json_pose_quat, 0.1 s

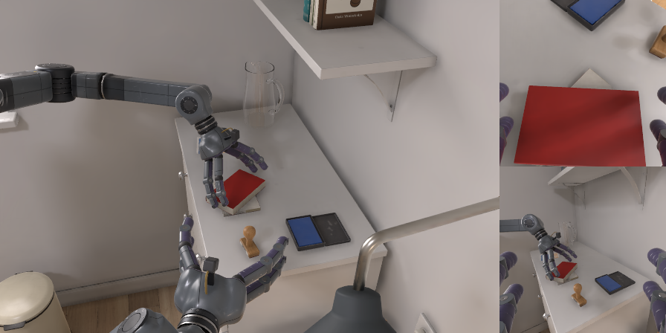R 607 -221 261, 47 88 -7, 88 -47 -4, 151, tips 22 -87 176, 22 87 176, -22 87 176, -22 -87 176. L 713 200 52, 38 -43 -82, -75 -67 0, 151, tips 22 96 171, 22 -95 171, -22 -96 171, -22 95 171. Camera 495 -802 867, 19 78 -59, 97 -24 0
{"right": {"position": [0.607, -0.221, 0.261], "rotation": [0.363, -0.634, -0.366, -0.577], "gripper": 0.151, "thumb": [0.022, -0.087, 0.176], "index": [0.022, 0.087, 0.176], "middle": [-0.022, 0.087, 0.176], "ring": [-0.022, -0.087, 0.176]}, "left": {"position": [0.713, 0.200, 0.052], "rotation": [0.122, 0.870, -0.390, 0.276], "gripper": 0.151, "thumb": [0.022, 0.096, 0.171], "index": [0.022, -0.095, 0.171], "middle": [-0.022, -0.096, 0.171], "ring": [-0.022, 0.095, 0.171]}}

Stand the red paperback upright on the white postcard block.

{"right": {"position": [0.606, -0.221, 0.262]}, "left": {"position": [0.713, 0.199, 0.070], "rotation": [0.114, 0.881, -0.364, 0.279], "index": [0.022, -0.095, 0.172], "ring": [-0.022, 0.095, 0.172]}}
